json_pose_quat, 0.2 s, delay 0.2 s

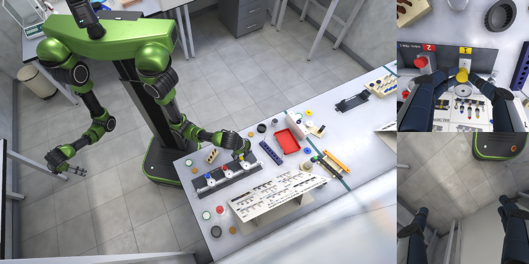R 445 -325 109, 0 0 -100, -15 99 0, 126, tips 0 -75 146, 12 74 147, -12 74 147. L 181 605 103, 9 5 -99, -58 81 -1, 16, tips 0 17 145, 12 -15 147, -12 -16 147. Base. Camera 639 586 1218, -45 -19 -87, -22 97 -10
{"right": {"position": [0.445, -0.325, 0.109], "rotation": [0.001, -0.075, 0.997, -0.002], "gripper": 0.126, "thumb": [0.000, -0.075, 0.146], "index": [0.012, 0.074, 0.147], "middle": [-0.012, 0.074, 0.147]}, "left": {"position": [0.181, 0.605, 0.103], "rotation": [0.049, -0.306, 0.951, 0.009], "gripper": 0.016, "thumb": [0.000, 0.017, 0.145], "index": [0.012, -0.015, 0.147], "middle": [-0.012, -0.016, 0.147]}, "base": [0.000, 0.000, 0.000]}

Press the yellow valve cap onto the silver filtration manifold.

{"right": {"position": [0.446, -0.325, 0.108]}, "left": {"position": [0.175, 0.608, 0.090], "rotation": [0.049, -0.317, 0.947, 0.013], "gripper": 0.001, "thumb": [0.000, 0.010, 0.143], "index": [0.012, -0.008, 0.145], "middle": [-0.012, -0.009, 0.145]}}
